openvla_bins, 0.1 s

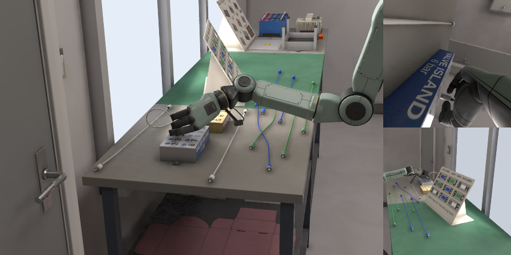R -63 6 1716, -87 32 38, -29 31 -91, 12, tips 21 35 128, 23 77 131, 8 54 82, -14 50 73. Base. Camera 673, -4 -94 -35

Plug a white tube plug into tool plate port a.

128 128 128 128 128 128 20 128 129 128 128 128 128 128 128 130 128 127 129 128 128 128
